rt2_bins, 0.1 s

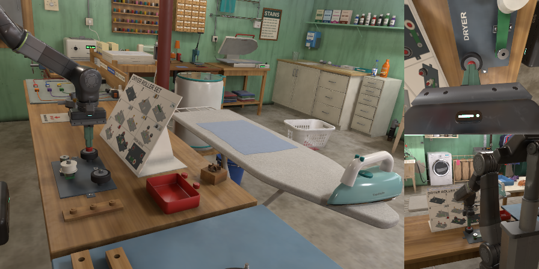R 428 26 73, 0 0 -100, -100 1 0, 0. Base. Camera 243 -1029 501, 49 81 -34, 87 -49 9

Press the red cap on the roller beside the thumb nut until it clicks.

0 128 128 128 128 128 128 179 128 128 128
